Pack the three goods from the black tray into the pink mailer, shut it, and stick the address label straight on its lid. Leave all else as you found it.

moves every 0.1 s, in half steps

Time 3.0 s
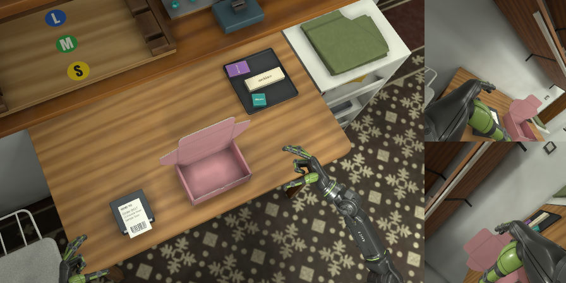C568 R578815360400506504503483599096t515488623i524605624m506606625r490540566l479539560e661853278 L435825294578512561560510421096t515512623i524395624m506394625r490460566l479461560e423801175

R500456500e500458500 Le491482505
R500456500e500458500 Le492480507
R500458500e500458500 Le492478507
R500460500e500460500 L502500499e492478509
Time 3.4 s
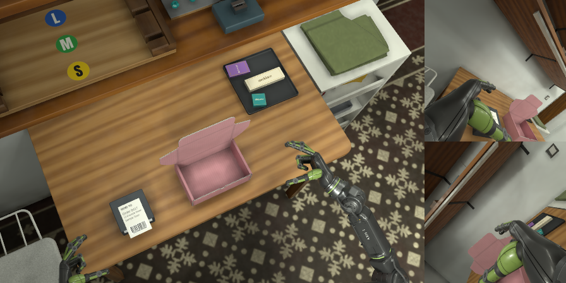C568 R578805360400506504503483599096t515488623i524605624m506606625r490540566l479539560e661844278 L435825294578512561560510421096t515512623i524395624m506394625r490460566l479461560e421797177

R500462500e500462500 Le492478509
R500464500e498464501 Le492478509
R500468500e497468499 Le492478509
R500472500e497472499 L500498500e494482508
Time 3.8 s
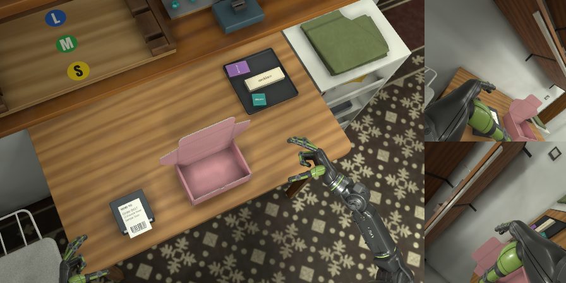C568 R578797360400506504503483599096t515488623i524605624m506606625r490540566l479539560e661836277 L435825294578512561560510421096t515512623i524395624m506394625r490460566l479461560e420792179

R500478500e500478500 Le495488506
R502482499e500484500 Le497490503
R502486499
hold
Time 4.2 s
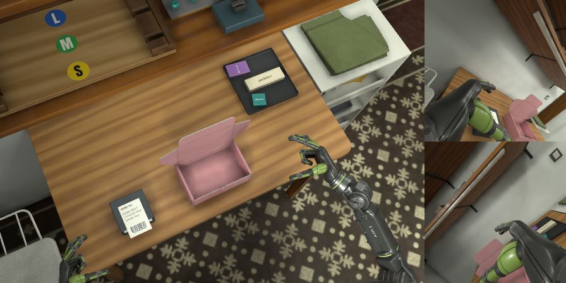C568 R578794360400506504503483599096t515488623i524605624m506606625r490540566l479539560e661832277 L435825294578512561560510421096t515512623i524395624m506394625r490460566l479461560e419790180

hold
hold
R504506505503502491500t500502501i500499501m500498500 L506502519497498509500t500498501i500502501m500502500
R507516508505504482500t500501500i500497501m500499500 L512508538495498518500t500495501i500505501
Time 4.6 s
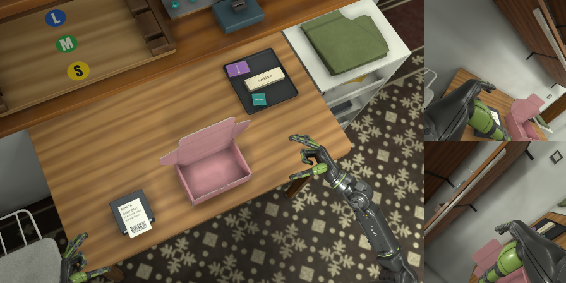C568 R578795361401510505503481598096t515489623i524605625m506605625r490540566l479539560e661832278 L435826296577516562561512421096t515511623i524396625m506395625r490460566l479461560e419791180

R508520512506506479500t500505502i500495502m500498501 L516510545496498520500t500485504i500510503m500508501r500499498l500500498
R508520512506506479500t500503501i500498500m500496500 L514510546496496520500t500495501i500505500m500505500r500499500l500501500
R508520512507504477500t500506502i500501500m500498500 L516506545494496523500i500502500m500504500r500500501l500500501
R507520510507504477500t500502500i500499499m500497499 L518502545495498525500t500497501r500500501l501500500
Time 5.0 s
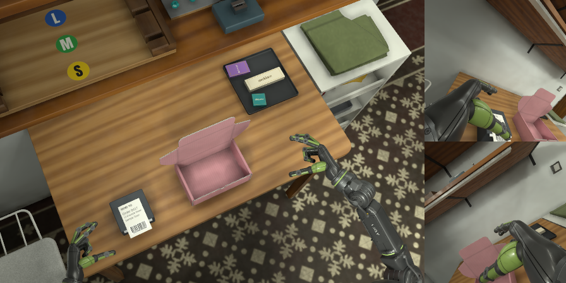C568 R580801364404526510503476597093t515494625i524602626m506602626r490540566l479539560e663827278 L439829307572531562560519422086t515504625i523406628m506401626r490460566l479461560e416798186

R507518510507506477500t500504501i500498500m500499500 L518500545495500525500t500484502i500503500m500506500r500500497l500499498
R507518510507506475500t500510501i500495501m500495500r500501498l500500498 L517498543494498523500t500495499i500500498m500504500r499500500l501500500
R507518508508506472500t500502500i500499500m500498500r500501500l500499500 L516494539494498523500i500500498m500504500r500500501l500500501
R505518509508506472500t500497499i500499500m500498500r500500501l500500501e506480500 L518492536495500525500t500505499i500493498m500504499r500500501l500500501e492512534
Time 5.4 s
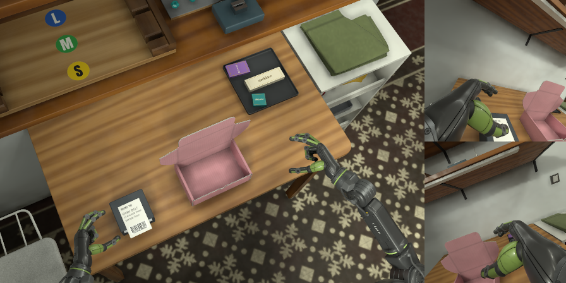C568 R581806366412544516502470595083t515500625i524597626m506599625r490541565l479539559e665821278 L443830316565545562556527422074t515497625i523408626m506406625r490460566l479461559e414805192

R504516507508506472500t500499500i500499500m500497500r500500501l500500501e507466502 L517490535493500525500t500503499i500495499m501502500r500500501
R505518509509508470500t500499499i500499500m500498500 L518484536494500527500t500498499i500505499m501505500
R505518509509508470500t500505500i500498500m500497500 L521486533494502527500t500499499i500509499m500505500
R505518509509508470500t500499499i500500499 L521480533496502526500t500496500i500509499m500505500
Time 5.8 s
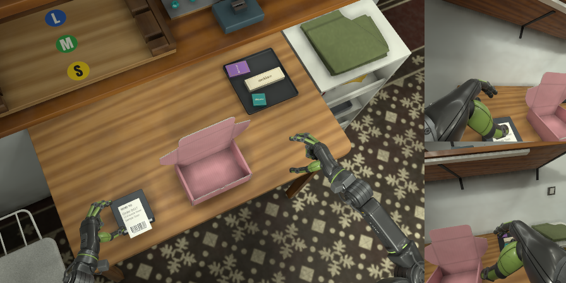C568 R583811369424561524500464593081t515500625i524596626m506596625r490540566l478539560e666816279 L447828323555560558549533420069t515496624i523412625m506412625r490460566l479461559e413807201

R504518507509508468500t500501499i500497499m500497500 L520480531494500529500t500495500m500505500
R502518508509506468500t500506500i500497500m500496500r500500499l500500499 L519476528494500529500t500495500i500505500m500505500
R503520510509506468500t500502500i500497500m500498500r499500500l501500500 L520474525494500529500t500496500i501505500m500505500
R505524511509508468500t500506501i500496501m500497500 L520472523495500531500t500495500i501505500m500505500
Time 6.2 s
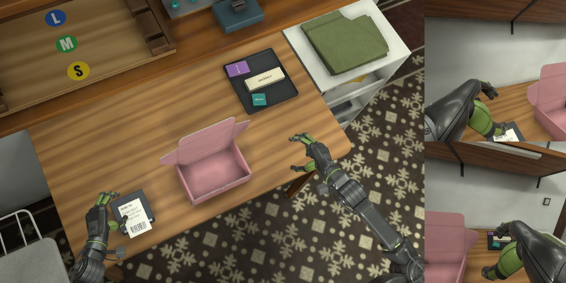C568 R584817372443576532496458591074t515503625i523592625m506592625r490540566l479539559e664817282 L450824330540573556541540418057t515491624i524419625m506418625r490460566l479461559e412808211

R505526511511508469500t499500500i500498500m500499500r500500501 L519468519495500531500t500495500i500504500m500505500
R506528513511508469500t500503500m500498500r501500500 L520466517495500531500t500496500i500505500m500505500
R507534515509506470500t500499500 L519464513495500531500t500496500i500504500m500504500
R507536517508506472500t500502500i500499500m500498500 L518462511496500533500t500496500i500505500m500505500
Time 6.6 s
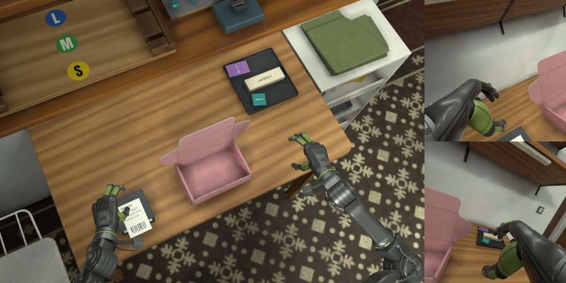C568 R587824376463584540490453588071t515505625i523590625m506590625r491540566l479539560e661821285 L453817333521582553531545416046t515485624i524424625m506424625r490460566l479461559e413807221

R509538516507506475500t500499500m500499500 L518460509496498533500t500496500i500504500m500504500e505476544
R509532514506506479500t500502500i500498500m500498500r499500500 L514460506496498533500t500496500
R504520507504504486500t500499500i500499500m501500500 L509472501496498522500t500496500
L504488499t500496500i500502500m500503500r500500499
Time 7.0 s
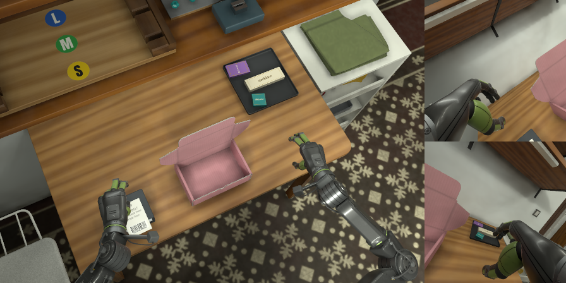C568 R589831379476586544487452587069t515505625i523589625m506589625r490540566l479539560e658824287 L456811335504586550523548415037t515480624i524427625m506428625r490460566l479461559e415802230

Rm500501500 Lt500498500i500501500m500501500r500500499
Lm500499500r501500500
Li500499500r500500501
Lm500499500
hold
R501496497
